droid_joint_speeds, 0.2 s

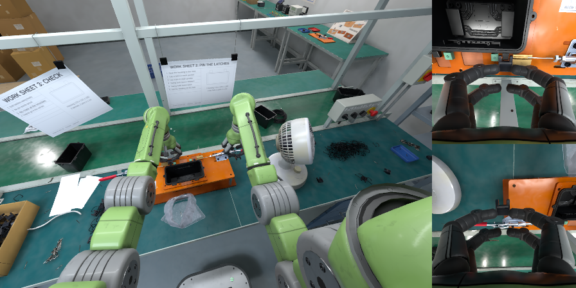R joints 3 -4 81 36 62 -149 -31, 539 -220 951, 1 0 -100, 1 100 0, 16, tips 18 -17 131, 18 15 132, -18 12 130, -18 -12 130. L joints -12 35 39 23 40 -118 -37, 644 74 874, 0 0 -100, -1 100 0, 16, tips 18 18 131, 18 -15 132, -18 -12 130, -18 12 130. Torso joints 696. Base. Head -14 49. Camera 110 -20 1541, 64 -16 -75, -25 -97 0

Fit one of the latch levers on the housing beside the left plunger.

[0.00, 0.00, 0.00, 0.00, 0.00, 0.00, 0.00, 0.99, 0.000, 0.000, 0.000, 0.000, 0.000, 0.000, 0.000, 0.000, 0.000, 0.000, 0.000, 0.000, 0.00, 0.02, -0.08, 0.00, -0.04, 0.08, -0.04, 0.99, 0.000, 0.000, 0.000, 0.000, 0.000, 0.000, 0.000, 0.000, 0.000, 0.000, 0.000, 0.000, 0.000, 0.000, 0.000, 0.00, 0.00, 0.00]
